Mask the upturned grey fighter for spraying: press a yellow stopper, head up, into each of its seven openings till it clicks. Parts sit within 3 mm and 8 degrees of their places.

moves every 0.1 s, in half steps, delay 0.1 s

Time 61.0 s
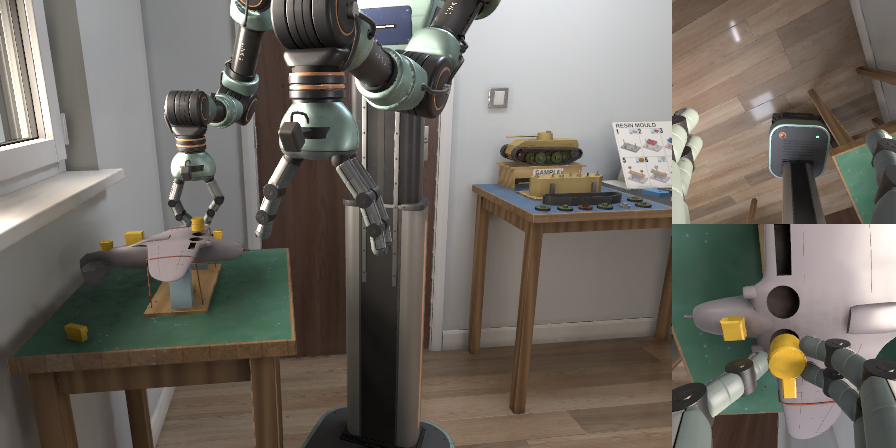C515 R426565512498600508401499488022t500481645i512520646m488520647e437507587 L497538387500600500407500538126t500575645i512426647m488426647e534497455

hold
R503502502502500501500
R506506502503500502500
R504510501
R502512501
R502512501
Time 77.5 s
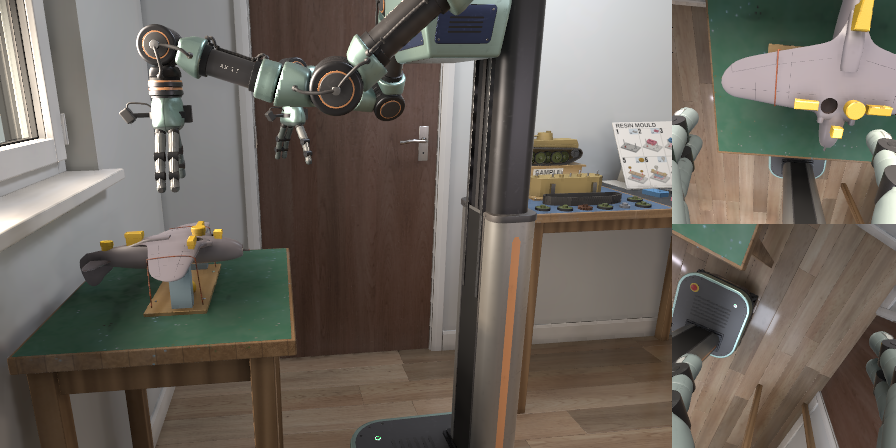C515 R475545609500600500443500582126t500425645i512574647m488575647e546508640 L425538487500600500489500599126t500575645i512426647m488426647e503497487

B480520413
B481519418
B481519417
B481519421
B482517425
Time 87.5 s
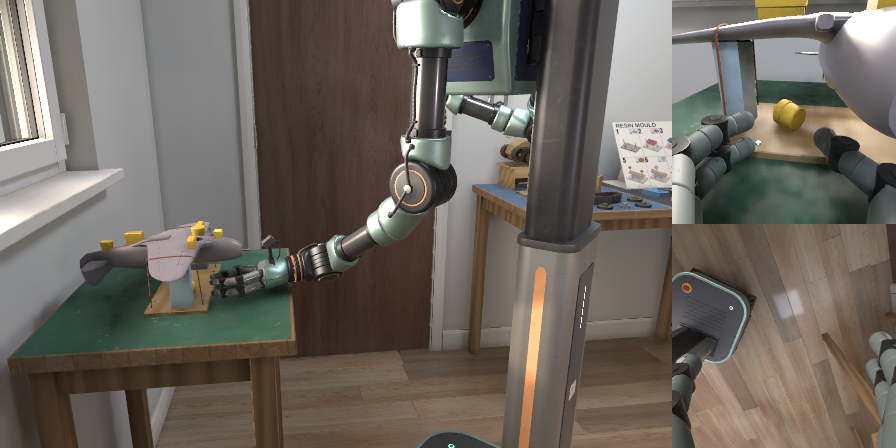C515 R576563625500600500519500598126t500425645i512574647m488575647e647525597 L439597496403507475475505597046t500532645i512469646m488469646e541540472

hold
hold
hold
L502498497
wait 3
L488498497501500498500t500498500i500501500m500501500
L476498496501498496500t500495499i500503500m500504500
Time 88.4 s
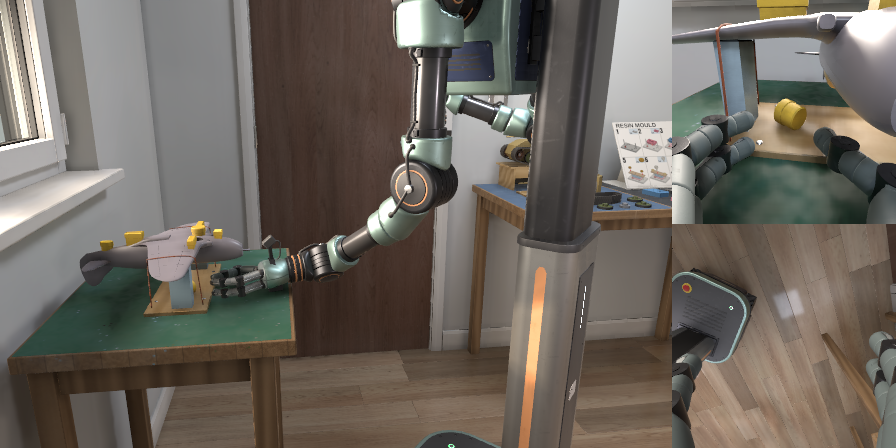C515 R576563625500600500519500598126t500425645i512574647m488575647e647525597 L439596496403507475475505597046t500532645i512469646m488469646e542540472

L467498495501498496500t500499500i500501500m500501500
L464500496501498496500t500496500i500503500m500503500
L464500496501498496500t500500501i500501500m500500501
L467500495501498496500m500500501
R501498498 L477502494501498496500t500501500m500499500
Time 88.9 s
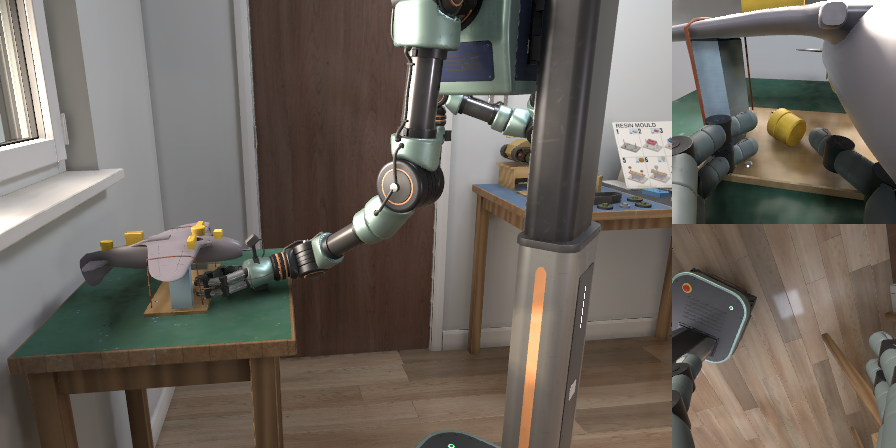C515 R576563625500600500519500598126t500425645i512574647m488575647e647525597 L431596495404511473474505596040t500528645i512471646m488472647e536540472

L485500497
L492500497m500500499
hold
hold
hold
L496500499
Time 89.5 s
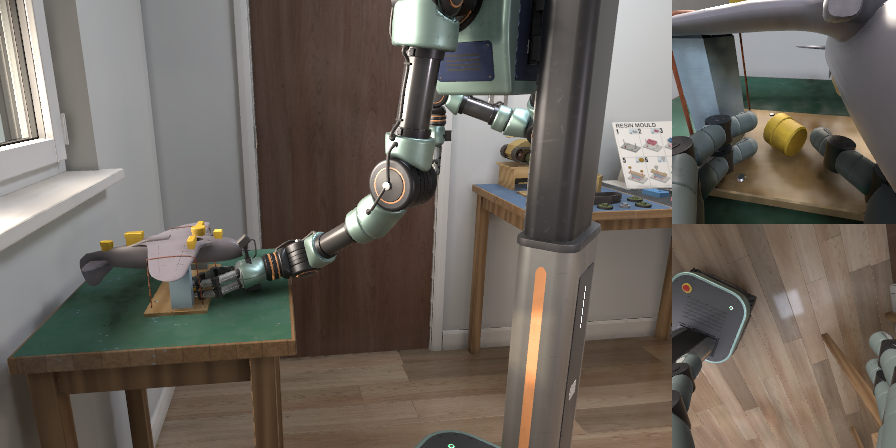C515 R576563625500600500519500598126t500425645i512574647m488575647e647525597 L427597495405513473473505596041t500529645i512471646m488471646e532540473

L488502499500498500500
L486502500
L488502497
L491500496
hold
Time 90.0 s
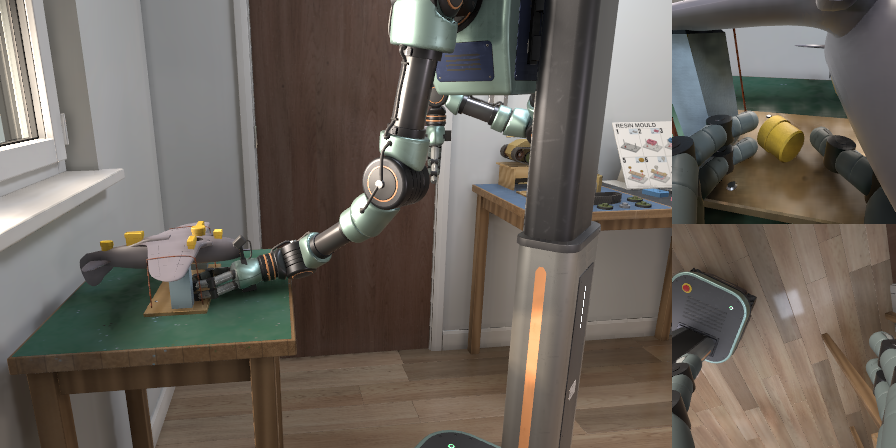C515 R576563626500600500519500598126t500425645i512574647m488575647e647526597 L424598495405513472472506596040t500529645i512472646m488472646e529540475

L496498495
Li500499501m500499501
hold
Li500498501m500498501
L501500496
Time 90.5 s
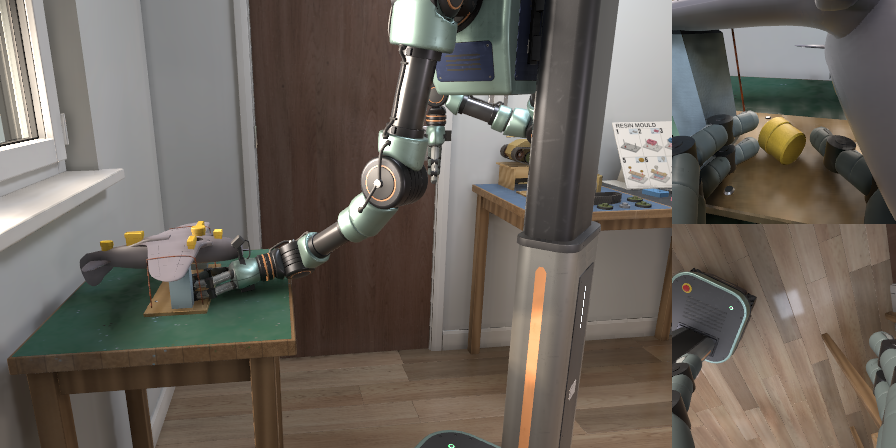C515 R576563626500600500519500598126t500425645i512574647m488575647e647525597 L424598495405513472472506596040t500529645i512472647m488473647e529540475

hold
Lm500497501
Li500498500
L499500494
L496500495t500495500i500505500m500505500
Li500506500m500506500
Lt500495500m500506499
L501498498t500501500i500506499m500502499
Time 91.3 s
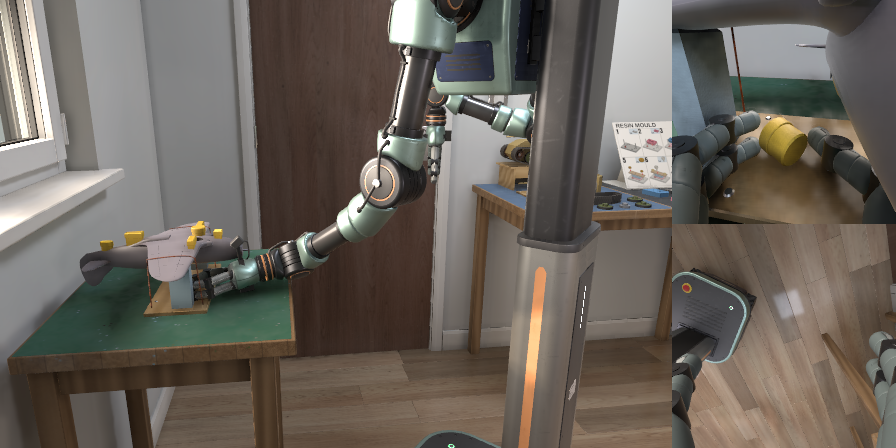C515 R576563625500600500519500598126t500425645i512574647m488575647e647525597 L423598494405513471472506596034t500526645i512475647m488475647e528539475

Lt500501500i500506500
Li500506500
Lt500499500i500505500
Lt500496499i500501499m500502500
Lt500494499i500501499m500503500
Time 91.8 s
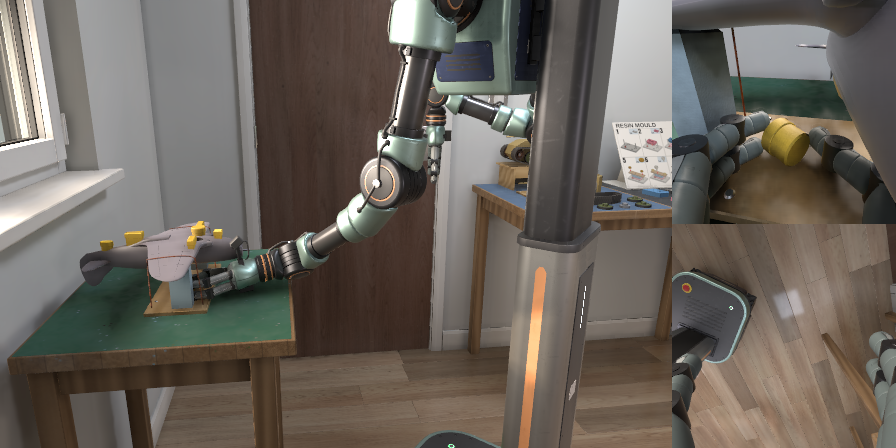C515 R576563625500600500519500598126t500425645i512574647m488575647e647525597 L423598494405513472472506596032t500528646i512481647m488476646e528539475

Li500502499
Li500503499m500504499
Li500504499
hold
hold
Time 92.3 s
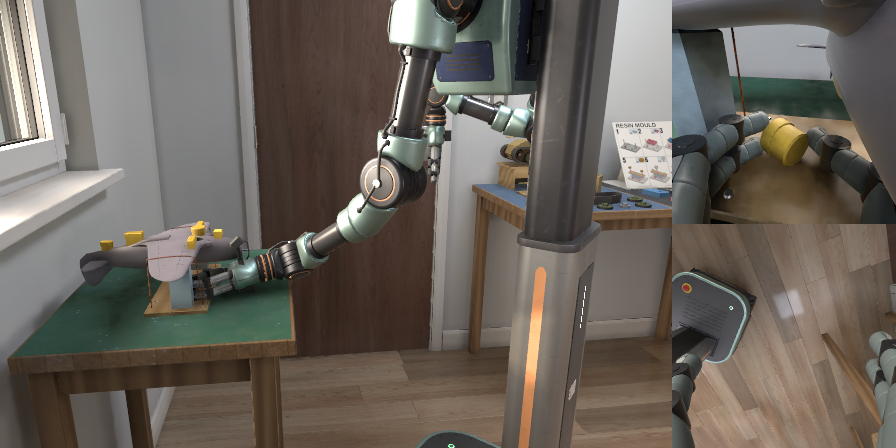C515 R576563625500600500519500598126t500425645i512574647m488575647e647525597 L423598495405513472472506596031t500526646i512480647m488477647e528539475

L507498497
L511496498
L521496497
L530496498
L540494501
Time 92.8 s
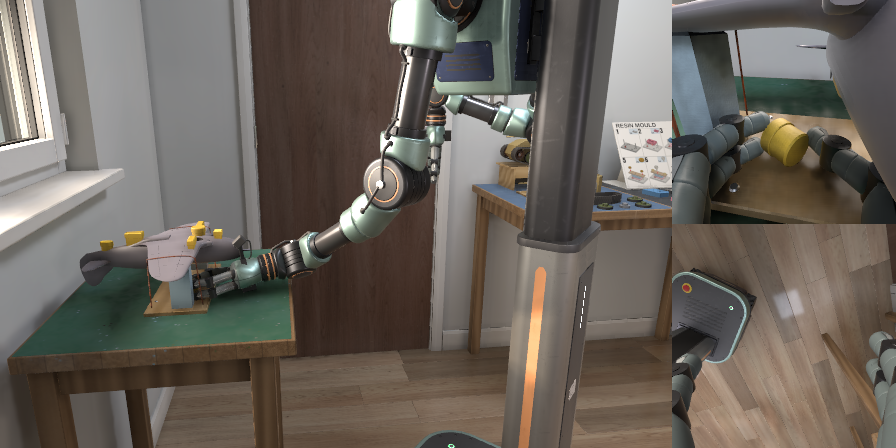C515 R576563625500600500519500598126t500425645i512574647m488575647e647525597 L425597494405513472472506596030t500526646i512481647m488477647e531540474

L550494500
L559494494500498500500
L563496484499496502500
L565498474499490502500
L563498463500484500500
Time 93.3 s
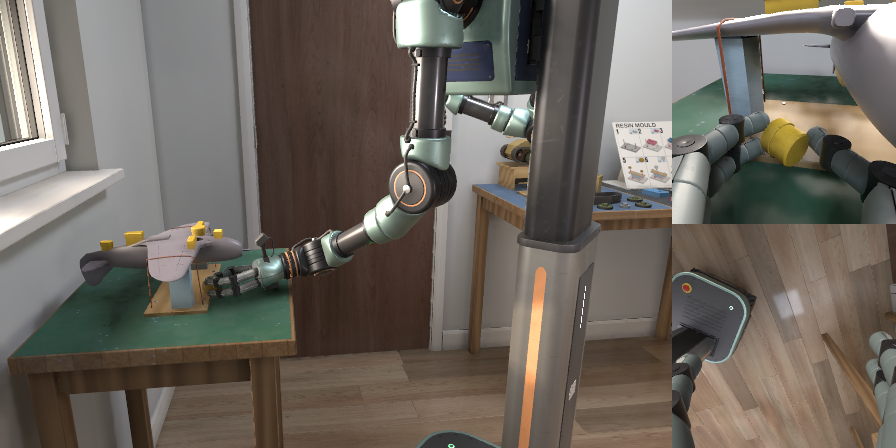C515 R576563625500600500519500598126t500425645i512574647m488575647e647526597 L439597494405513470471506596030t500526646i512481647m488477647e542540470

L557500454500478500500
L549504448500476500500
L537506452500478500500
L528508458502480501500
L517510471500486500500
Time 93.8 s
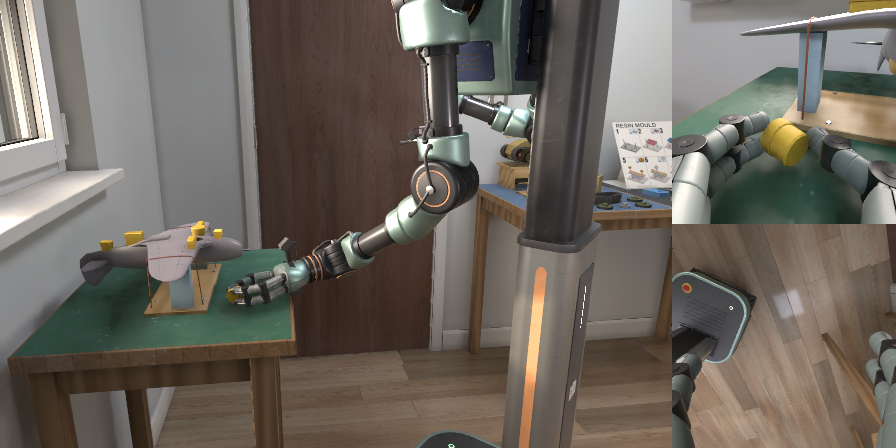C515 R576563625500600500519500598126t500425645i512574647m488575647e647526597 L452597482412513454455506589030t500526646i512481647m488477647e551540468

L509508482500492500500
L504504491
hold
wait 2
L499500497
L499502497t500497499i500502499m500503499
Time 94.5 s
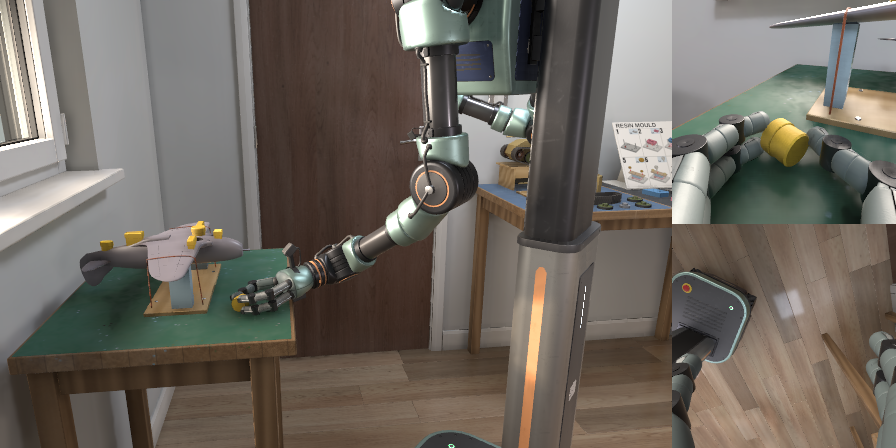C515 R576563625500600500519500598126t500425645i512574647m488575647e647526597 L455599478415513448449506586030t500526646i512481647m488477647e550540468

L501502498t500499500i500501500m500501500
Lt500501500i500499500m500499500
Lt500502500i500498500m500498500
Lt500503500i500496500m500496500
Lt500504500i500495500m500495500
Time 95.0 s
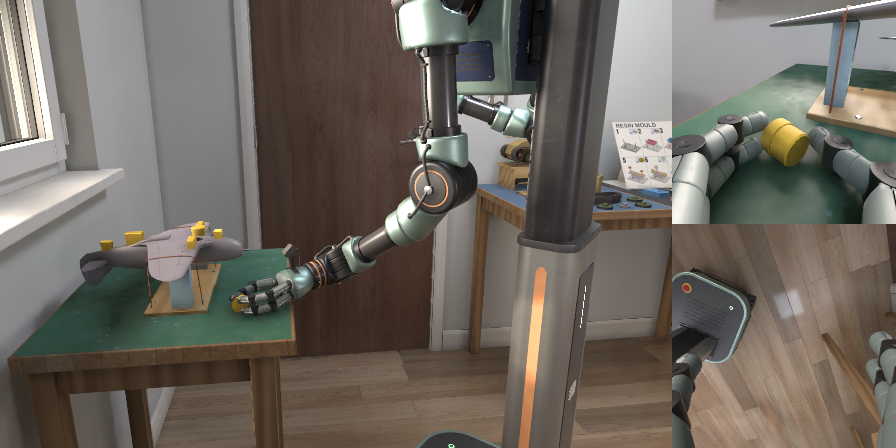C515 R576563625500600500519500598126t500425645i512574647m488575647e647526597 L455600478415513448449506586034t500528646i512479647m488476647e550540469

Lt500506500i500488500m500492500
Lt500504500i500490500m500494500
hold
hold
hold
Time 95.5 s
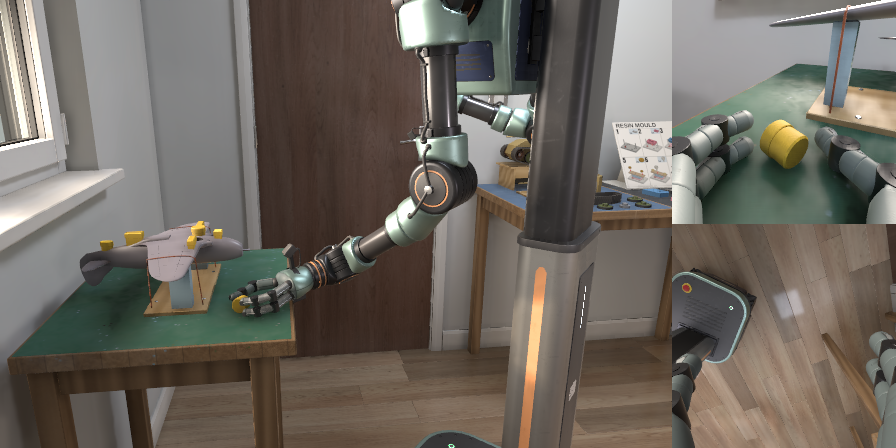C515 R576563625500600500519500598126t500425645i512574647m488575647e647526597 L455600478415513448449506586049t500533646i512468647m488468647e550540469

hold
L501492498
L499484497503498499500
L501476496521496497500
L501470496542492492500
L501466496557488487500
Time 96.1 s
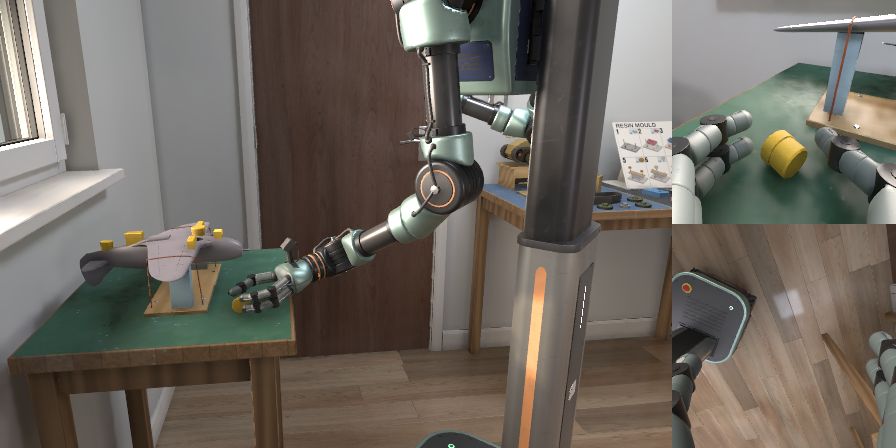C515 R576563626500600500519500598126t500425645i512574647m488575647e647526597 L455597478416517448448501585049t500533646i512467647m488468647e552539467

L498466496565484486500
L496470495567480482500
L495474497568476478500t500499500i500501500m500501500
L495476497564472473500t500495499i500504499m500504499
L497482498557472468500t500499500i500501500m500501500
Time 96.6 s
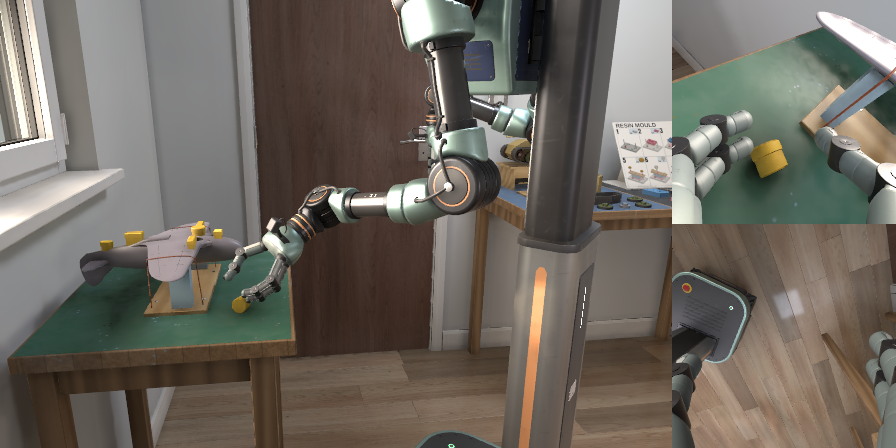C515 R576563625500600500519500598126t500425645i512574647m488575647e647526597 L454590477431559458431464563048t500533646i512468647m488468647e555537454

L497486498550476464500t500499500i500501500m500501500
L498490496543478461500
L496492495538482458500
L496494495535486454500
L496496495534488453500
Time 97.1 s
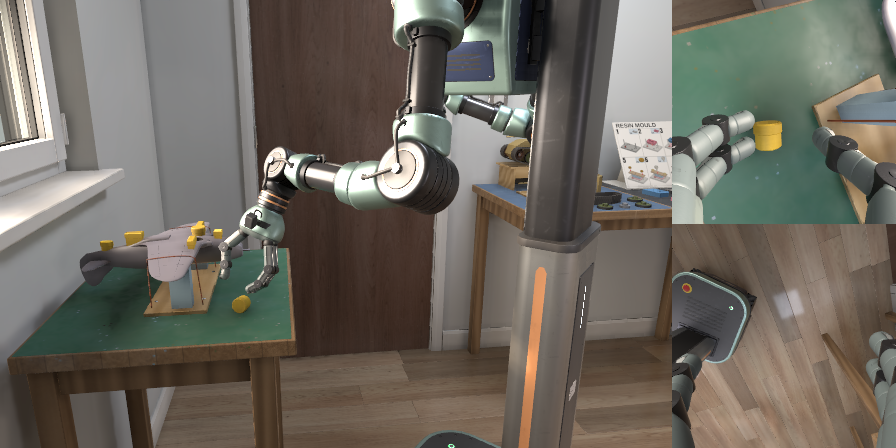C515 R576563625500600500519500598126t500425645i512574647m488575647e647526597 L454587477463590477410471533045t500531646i512469647m488469647e533531434

L496498492531490453500
L494498494527494456500
L498500496521496466500
L499502497513498480500
L501500498508500491500
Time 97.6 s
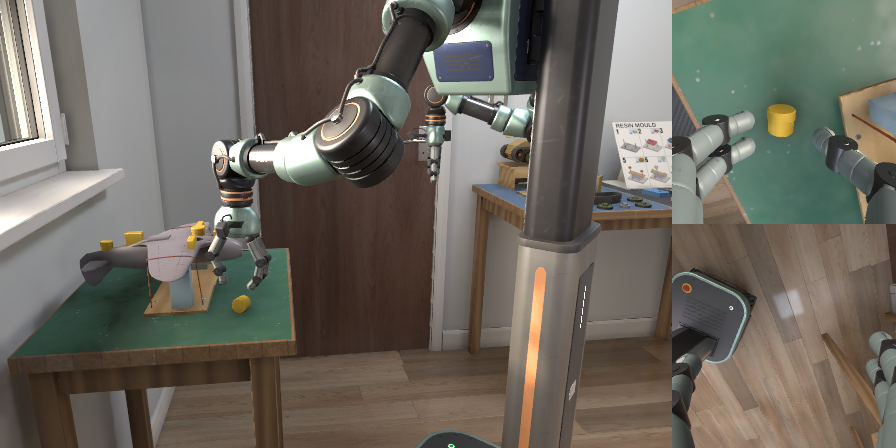C515 R576563625500600500519500598126t500425645i512574647m488575647e647526597 L454587477498600498403498523045t500531646i512469647m488469647e510516422

hold
hold
L503500499
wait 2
L503500499
L504500501
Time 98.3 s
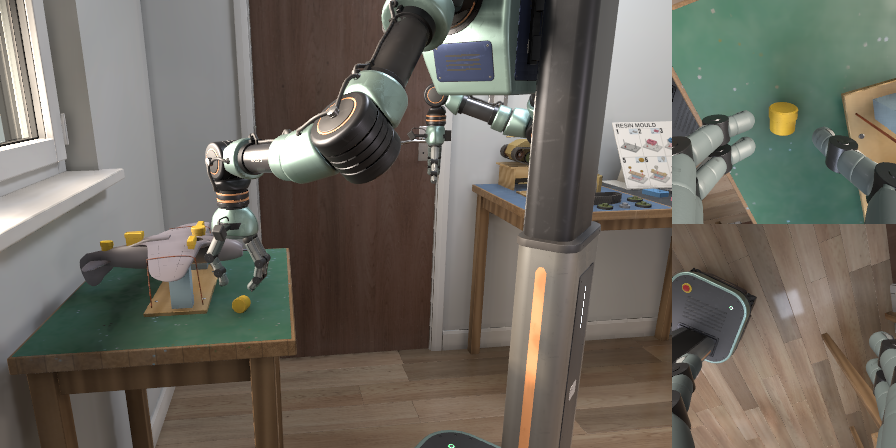C515 R576563625500600500519500598126t500425645i512574647m488575647e647526597 L454588477500600500403500524045t500531646i512469647m488469647e509515421

hold
hold
hold
L501512498498500499500
L501526498
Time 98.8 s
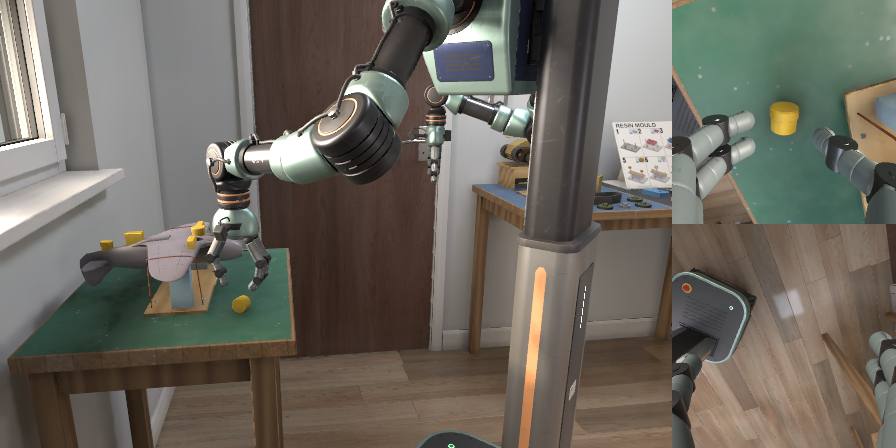C515 R576563625500600500519500598126t500425645i512574647m488575647e647526597 L454588477500600500403500524045t500531646i512469647m488469647e509515421

L501538498
L500538500
L501536498
L501528498
L503516499
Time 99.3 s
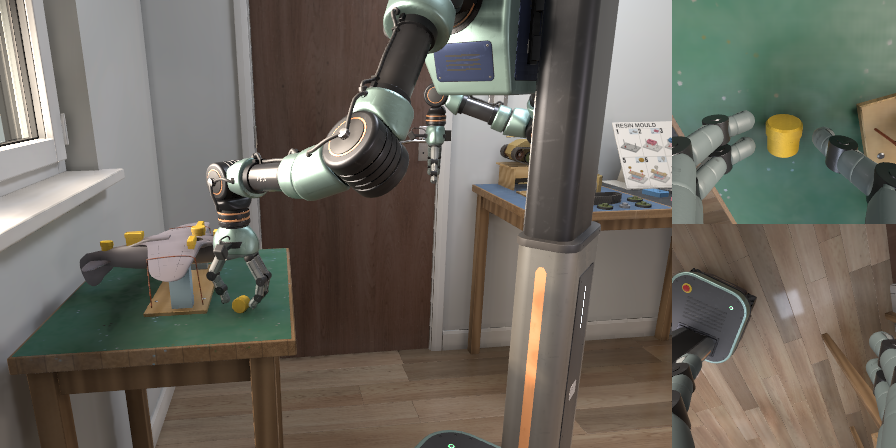C515 R576563625500600500519500598126t500425645i512574647m488575647e647526597 L454597477501600500403501524045t500531646i512469647m488469647e513521427

hold
hold
Lt500495500i500504500m500504500
Li500505500m500505500
Lt500495500i500505500m500505500
Lt500495500i500505500m500505500
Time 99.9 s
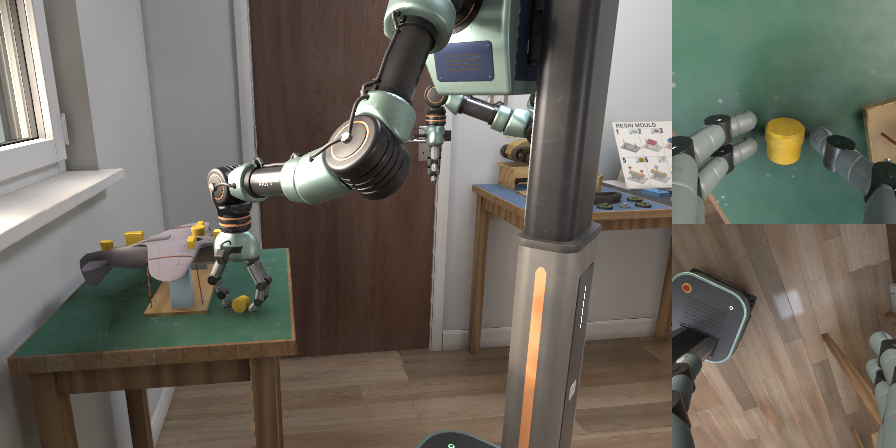C515 R576563625500600500519500598126t500425645i512574647m488575647e647526597 L454599477501600500403501524039t500528646i512472647m488472647e514522428

Lt500495500i500505500m500505500
Lt500495500i500505500m500505500
Lt500495500i500505500m500505500
Lt500499500i500505500m500505500
Lt500497499i500502499m500501499
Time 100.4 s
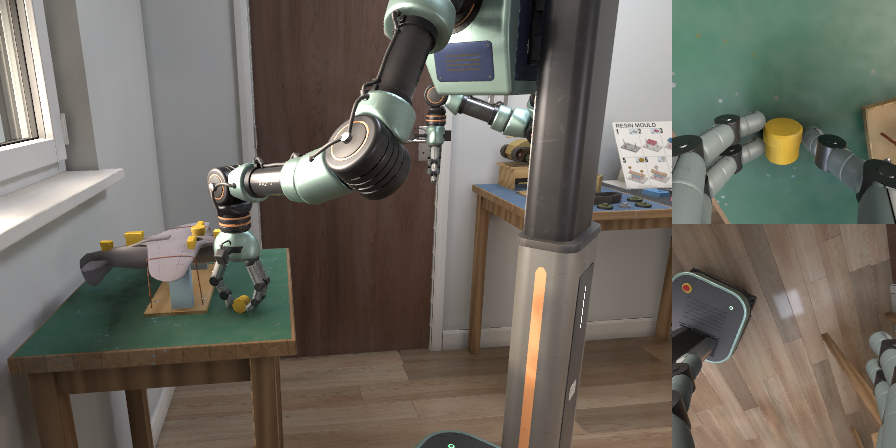C515 R576563625500600500519500598126t500425645i512574647m488575647e647526597 L454599477501600500403501524027t500522646i512478647m488478647e514522428

Lt500494498i500503499m500503499
Lt500490497i500505498m500505498
Lt500491497
Li500506498m500506498
Lm500507498
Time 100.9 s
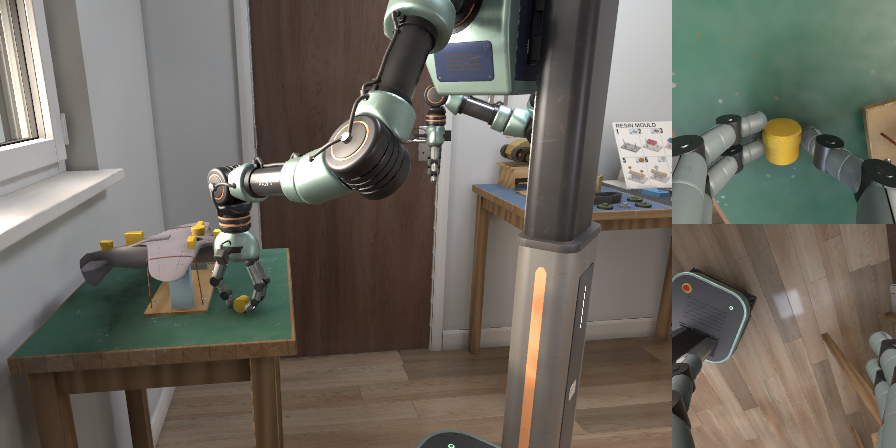C515 R576563625500600500519500598126t500425645i512574647m488575647e647526597 L454599477501600500403501524025t500520645i512479647m488479647e514522428

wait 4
L500496500
hold
hold
L501498498
hold
L503496499495502504500
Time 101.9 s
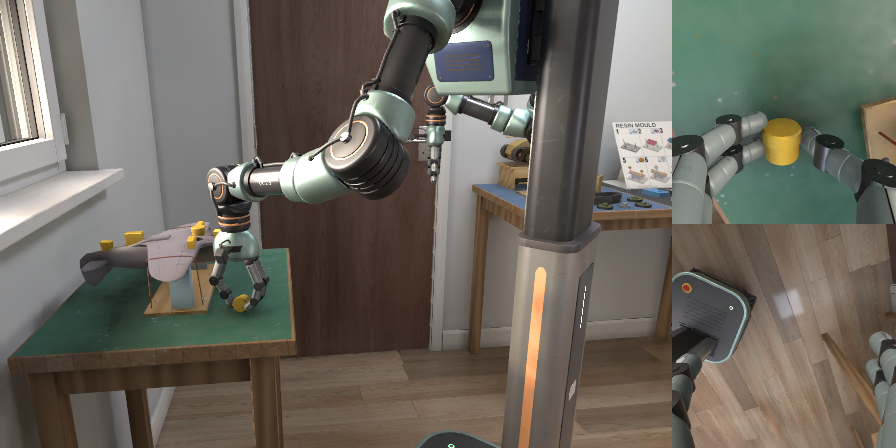C515 R576563625500600500519500598126t500425645i512574647m488575647e647526597 L454599477501600500403501524025t500520645i512479646m488479646e513522428

L503492499484504509500
L503490502474508514500
L504490505465510520500
L506492506458510523500
L505492503454508522500
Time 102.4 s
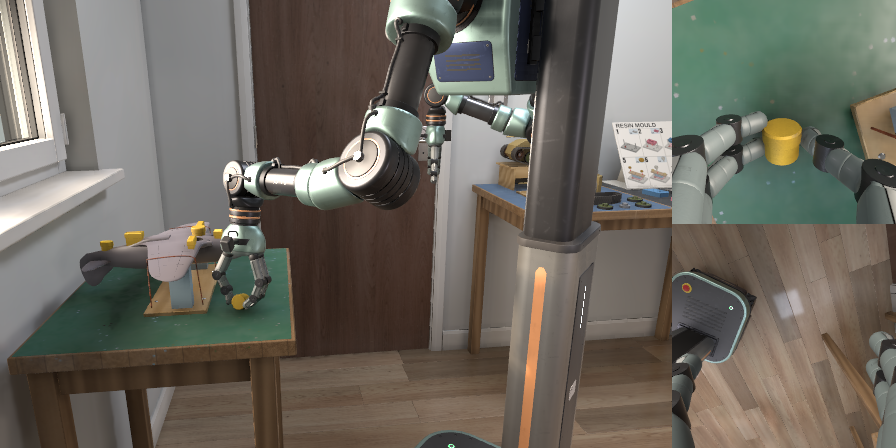C515 R576563625500600500519500598126t500425645i512574647m488575647e647526597 L454597477489597480405495530025t500520645i512479646m488479646e518528435

L505492503455508521500
L505492503455510521500
L506492502452510521500
L504494501451508520500
L504494501452508518500
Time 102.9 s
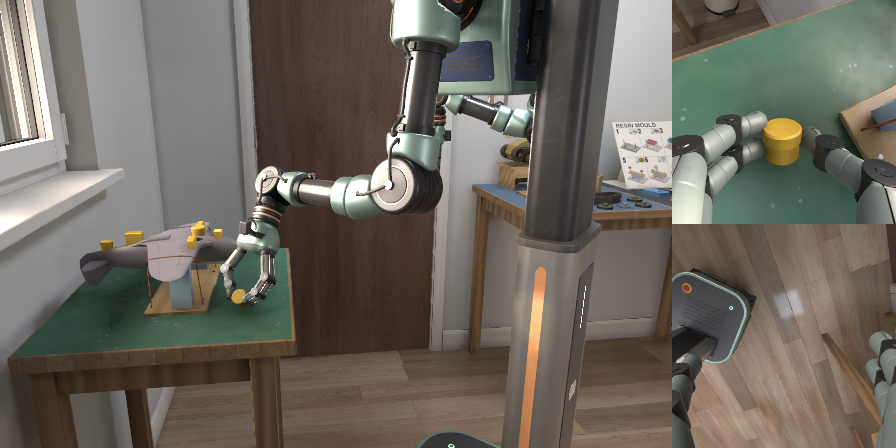C515 R576563625500600500519500598126t500425645i512574647m488575647e647526597 L454595477470578445409493540025t500520645i512479646m488479646e532539457

L504494501452508518500
L506496499453506519500
L506498499456506516500
L508498498462506513500
L509498497472504510500
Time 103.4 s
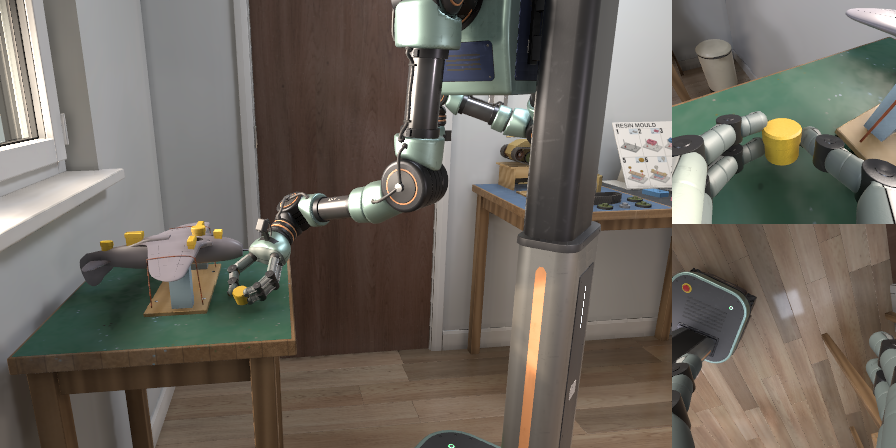C515 R576563625500600500519500598126t500425645i512574647m488575647e647526597 L455594477457545422412498547025t500520645i512479646m488479646e538540474

L508506496483502508500
L505516496491500503500
L501522496
L499520497
L499514497
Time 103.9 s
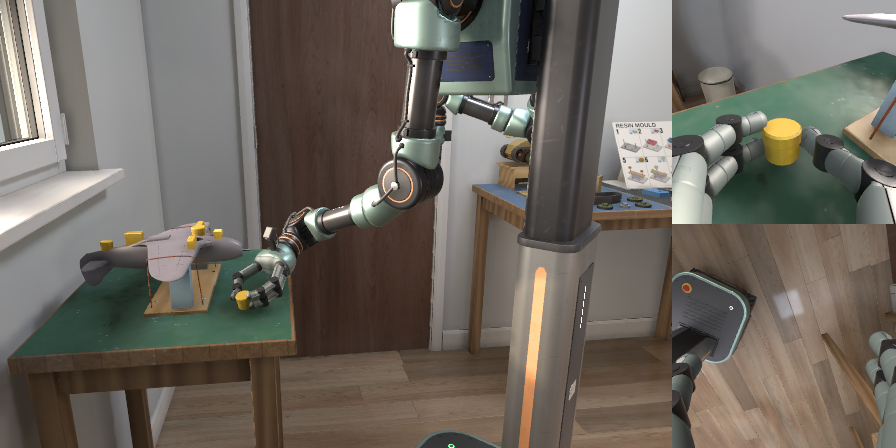C515 R576563625500600500519500598126t500425645i512574647m488575647e647525597 L456597476455534417412500548025t500520645i512479646m488479646e537540479

L501508498
L501504498
hold
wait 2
Lt500496499i500503499m500503499
Lt500499500i500501500m500501500
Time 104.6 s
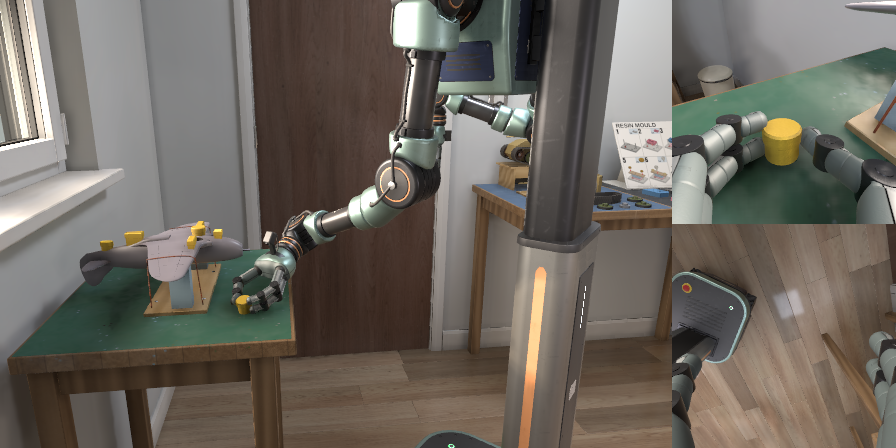C515 R576563625500600500519500598126t500425645i512574647m488575647e647525597 L456599477455534418412500548025t500520645i512479646m488479646e535540479

Lt500502500i500498500m500498500
Lt500503500i500497500m500497500
Lt500504500i500496500m500496500
Lt500508500i500492500m500492500
Lt500510500i500492500m500492500
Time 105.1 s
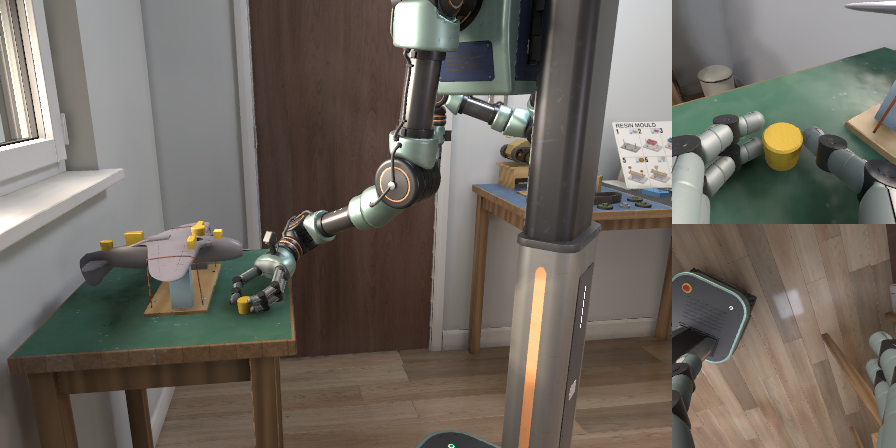C515 R576563625500600500519500598126t500425645i512574647m488575647e647525597 L456599477455534418412500548031t500524646i512476647m488476647e535540479

Li500493500
Lm500496500
hold
hold
hold
L501492498503500499500
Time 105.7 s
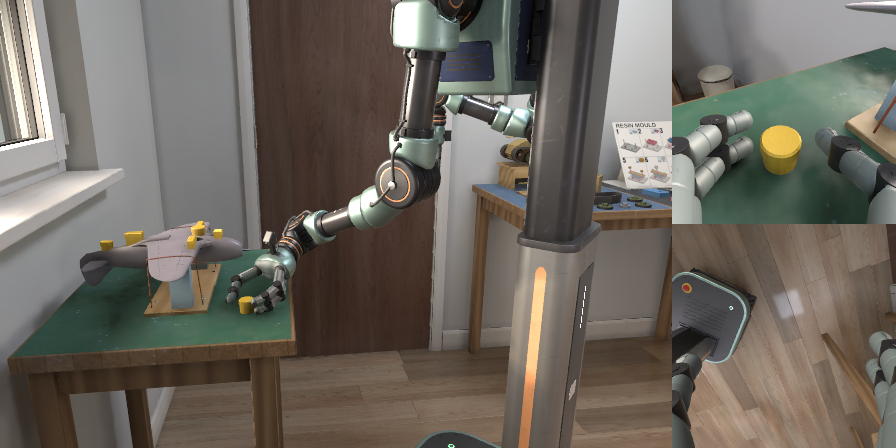C515 R576563625500600500519500598126t500425645i512574647m488575647e647526597 L456599476455534418412500548049t500533646i512468647m488468647e535540479

L501482498508500498500
L501476496525496495500
L502472494540494491500
L500470493555490486500
L499472494560490482500t500499500i500501500m500501500
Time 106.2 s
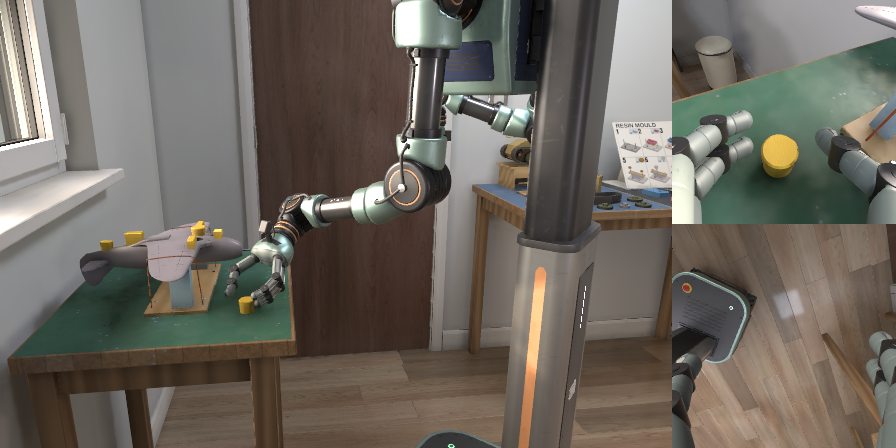C515 R576563625500600500519500598126t500425645i512574647m488575647e647525597 L457594476459553425411495545049t500534646i512468647m488468647e539540473

L498474496562490479500t500495499i500503499m500503499
L498480496556490477500t500499500i500501500m500501500
L498484496552492477500t500494499i500504500m500504500
L499488494550494476500t500501500i500500501m500500501
L501490496548496474500
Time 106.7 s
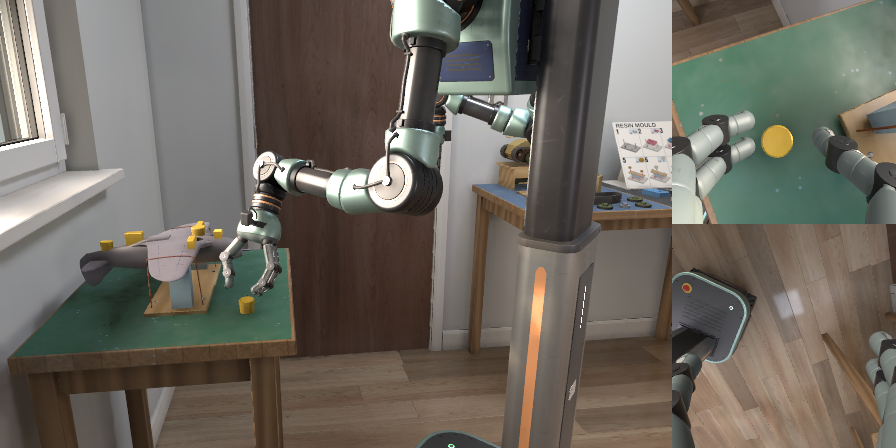C515 R576563625500600500519500598126t500425645i512574647m488575647e647526597 L456590476477588459406491534043t500530645i512470646m488470646e530537449

L500492493547496473500i500499500m500499500
L499494494547496473500
L499498494540496476500
L501500496528498483500
L501500498516498491500
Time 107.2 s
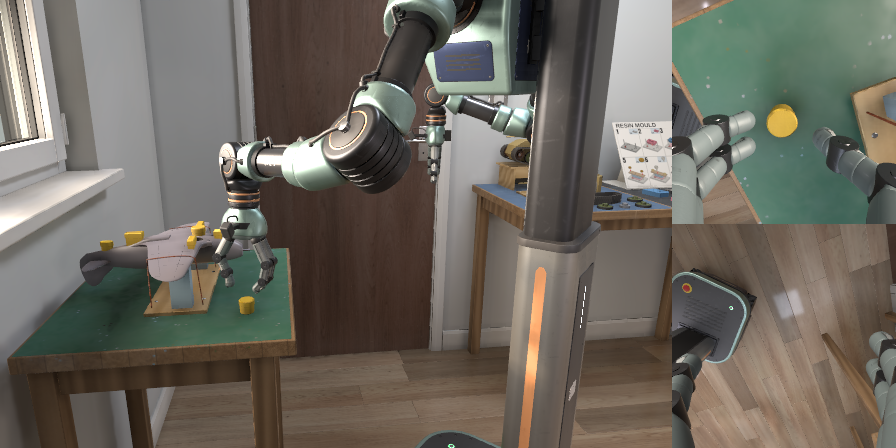C515 R576563625500600500519500598126t500425645i512574647m488575647e647526597 L457589476498600495405499530045t500532645i512470647m488470647e513519423

hold
hold
hold
L501518498
L501536498t500496500i500504500m500504500
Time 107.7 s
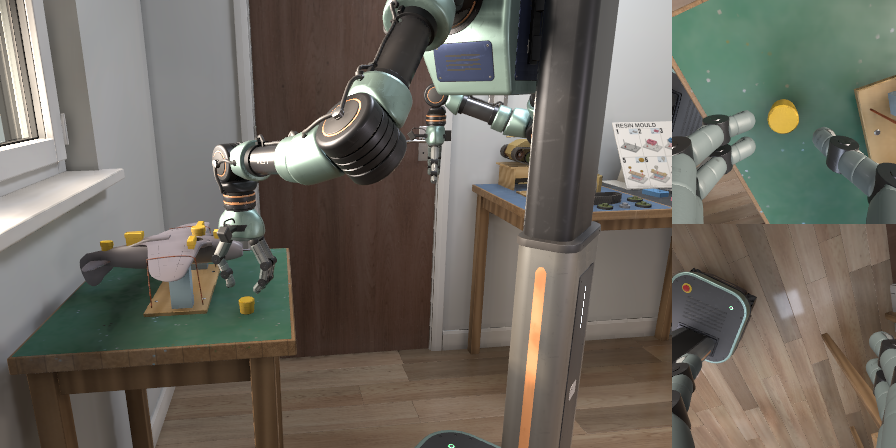C515 R576563625500600500519500598126t500425645i512574647m488575647e647526597 L457589476500600500404500529045t500532645i512469647m488470647e511515420

L501540498i500505500m500505500
L501532498t500495500i500505500m500505500
L501520498t500496500i500505500m500505500
L503510499t500496500i500505500m500505500
Lt500496500i500505500m500505500
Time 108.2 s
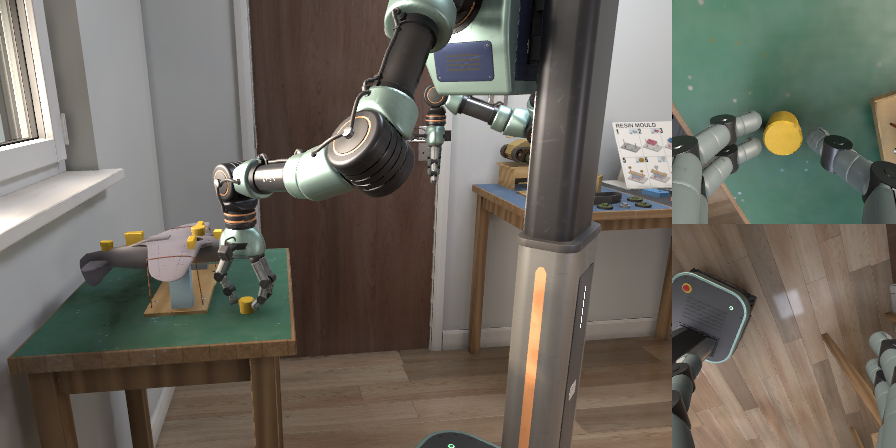C515 R576563625500600500519500598126t500425645i512574647m488575647e647526597 L457597476500600500404501529035t500527645i512475647m488475647e514521425

Lt500496500i500505500m500505500
Lt500496500i500505500m500505500
Lt500496500i500505500m500505500
L500494500t500501500i500502500m500500499
L496472502500498500500t500496499i500503499m500504499
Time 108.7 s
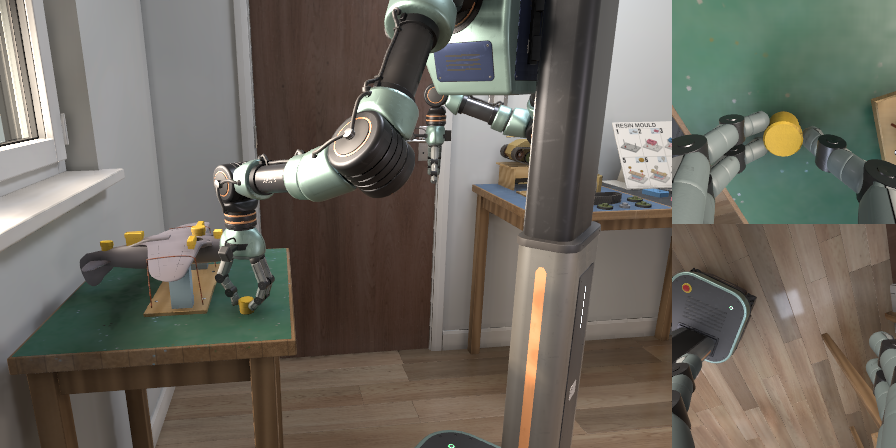C515 R576563625500600500519500598126t500425645i512574647m488575647e647526597 L457598476500600500404500529025t500522646i512481647m488480647e515521425

L489446509500494500500t500490496i500507497m500507497
L477424521500488500500t500486495i500509497m500510497
L467416531500484500500i500509497
L460410538499480497500
L460412538499480497500m500510497
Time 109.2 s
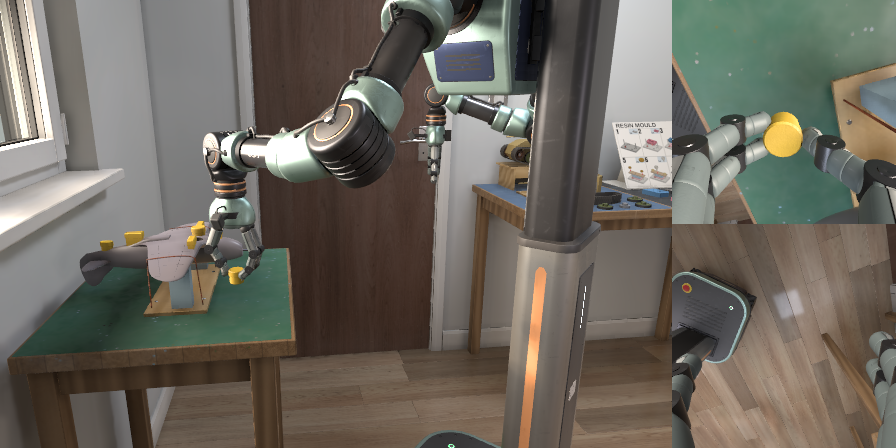C515 R576563625500600500519500598126t500425645i512574647m488575647e647526597 L452584480500600500402500522022t500521645i512482646m488481646e508517424

L458412537498480499500
L457412539498480499500i500509497
L454416544498480499500
L450430546500480500500
L443466553500480500500
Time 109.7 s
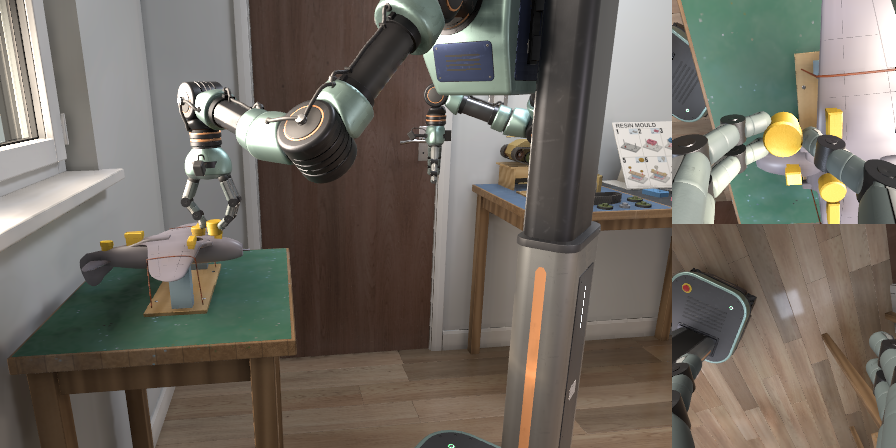C515 R576563625500600500519500598126t500425645i512574647m488575647e647526597 L439560492502600499400502502022t500521645i512482646m488481646e495517437

L441508552498482499500
L457534543498486499500
L470540531500490500500
L487532513
L496522502
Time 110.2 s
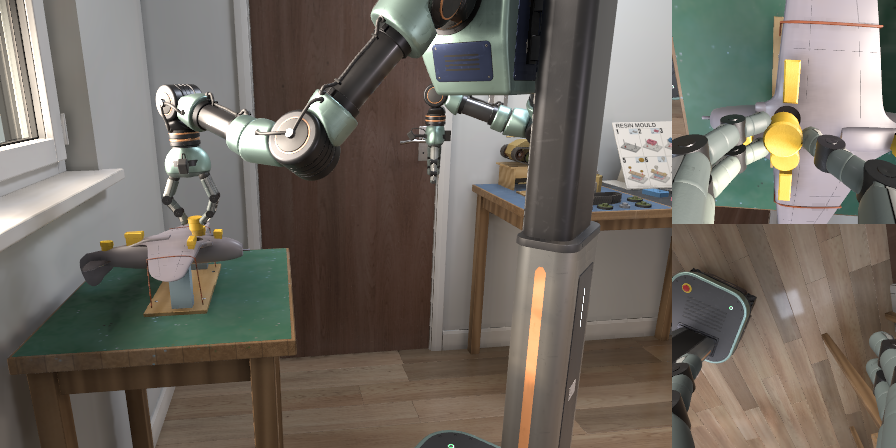C515 R576563626500600500519500598126t500425645i512574647m488575647e647525597 L427564503504600499401504489022t500521645i512482646m488481646e490521459

L502510497
L502504497
hold
hold
L501502498
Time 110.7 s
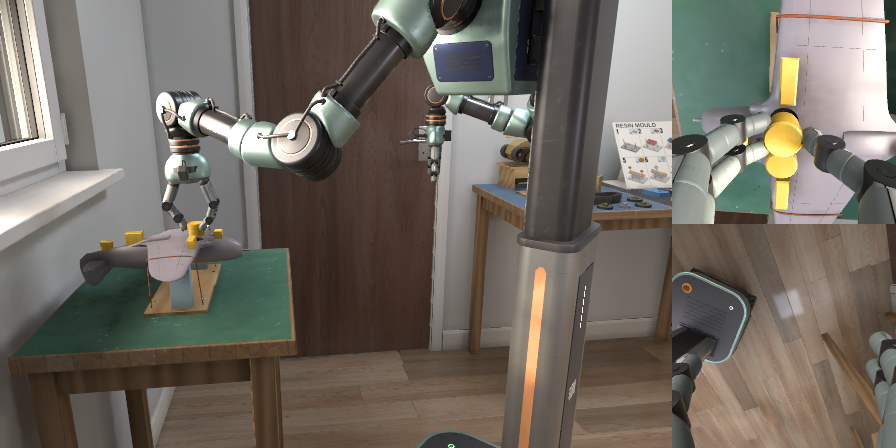C515 R576563625500600500519500598126t500425645i512574647m488575647e648525597 L427566503503600499401503489022t500521645i512482646m488481646e490522460

L501506498
L501510498
L503512499
L503512499
L503510499
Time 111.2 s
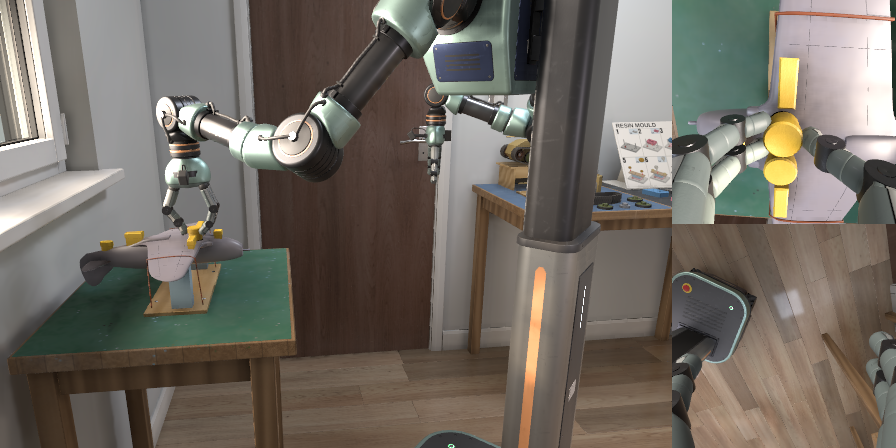C515 R576563625500600500519500598126t500425645i512574647m488575647e648525597 L427568503503600499401503489022t500521645i512482646m488481646e491523461

hold
hold
hold
L501500498t500494499i500505499m500505499
Lt500499500i500501500m500501500
L501500498t500501500i500498500m500499500
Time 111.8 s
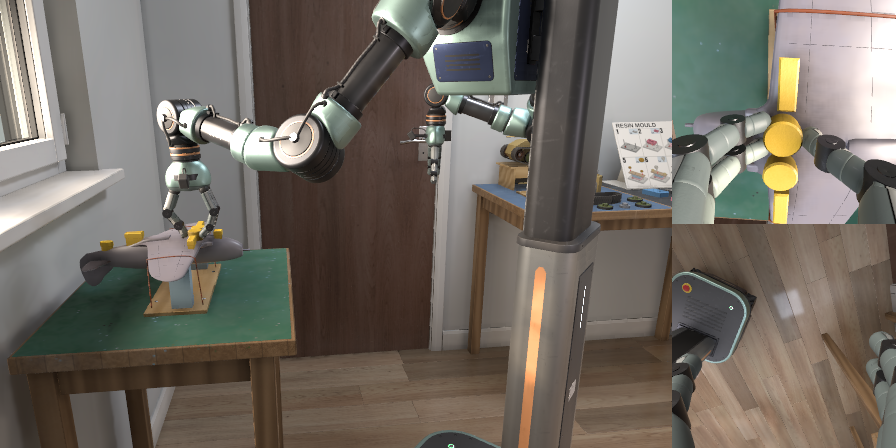C515 R576563625500600500519500598126t500425645i512574647m488575647e648525597 L427570503503600499401503489023t500521645i512482647m488481646e491523461

Lt500503500i500497500m500497500
Lt500504500i500496500m500496500
L503492499
L503484499t500501500i500496500m500496500
L506478499t500501500
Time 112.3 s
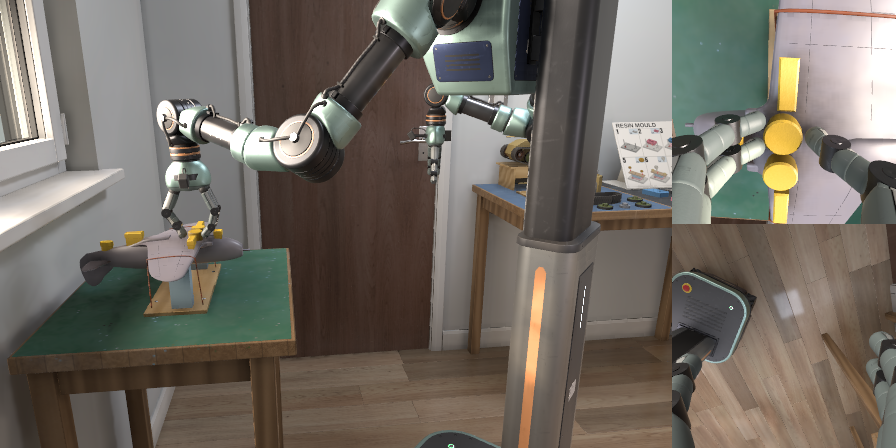C515 R576563625500600500519500598126t500425645i512574647m488575647e648525597 L427569503503600499401503489032t500526645i512477647m488477647e491523461

L514478500501500503500
L523480501
L533488501502500504500i500499500
L533498501502500504500
L526516498
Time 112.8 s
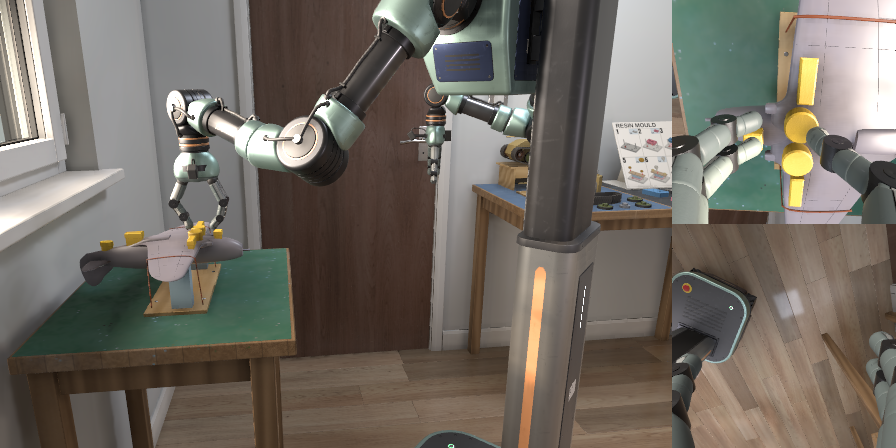C515 R576563625500600500519500598126t500425645i512574647m488575647e648525597 L432565503501600500401501489035t500526645i512475647m488475647e493524457

L515530496
L511534495
L512542493
L510542492
hold
